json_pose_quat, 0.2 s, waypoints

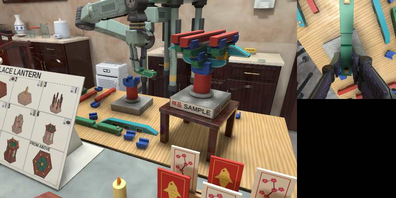R 529 313 214, 0 0 -100, 100 -7 0, 19. Base. Camera 1069 962 421, -62 -68 -39, -73 68 -2
{"arm": {"position": [0.529, 0.313, 0.214], "rotation": [0.000, -0.730, -0.683, -0.001], "gripper": 0.019}, "base": [0.000, 0.000, 0.000]}

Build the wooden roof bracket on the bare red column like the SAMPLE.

{"arm": {"position": [0.531, 0.275, 0.218], "rotation": [0.000, -0.671, -0.741, 0.001], "gripper": 0.010}}
